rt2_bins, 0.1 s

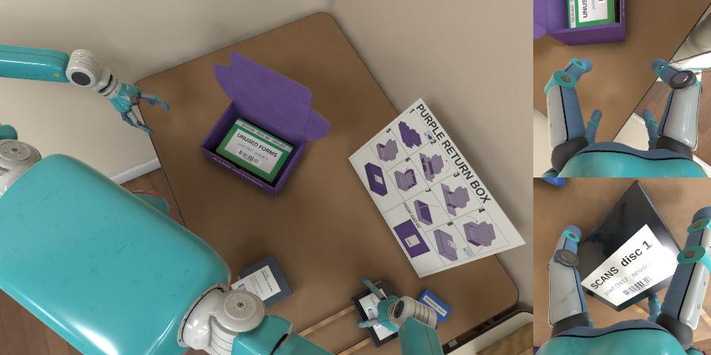R 247 -596 20, 0 0 -100, -86 51 0, 126, tips 0 -72 123, 96 0 109, 0 73 123, -96 0 108. L 354 256 159, 15 -49 -86, -75 -62 23, 100, tips 0 57 123, 57 0 124, 0 -56 123, -56 0 123. Base. Camera 122 -297 1018, 28 18 -94, 53 -85 -1

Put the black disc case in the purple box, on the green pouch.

0 128 128 127 128 128 128 0 128 128 128 128 128 128 128 128 128 128 128 128 128 128 128 128 128 128 53 128 128 128 128 128 128 128 128 128 128 128 128 128 128 128
